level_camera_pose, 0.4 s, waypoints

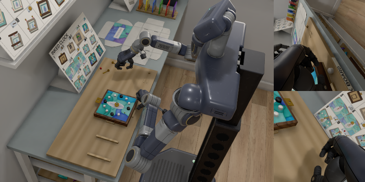R 0 1237 1293, 0 100 0, -98 0 -18, 12, tips 17 28 106, 18 66 108, 7 43 74, -10 40 66, -21 39 60. L 91 1276 1062, -47 87 16, -32 0 -95, 11, tips 17 -28 107, 18 -66 108, 6 -43 74, -10 -40 66, -21 -39 60. Base. Camera 1330, 5 74 67, 100 -6 0
R500809573500600500402500482012t500500500i500500500m500500500r500500500l500500500 L523819515453587516468500405011t500500500i500500500m500500500r500500500l500500500 B500500500

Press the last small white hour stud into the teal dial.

Rl501500500 L523827515453587516468500405012t500500501m499501500
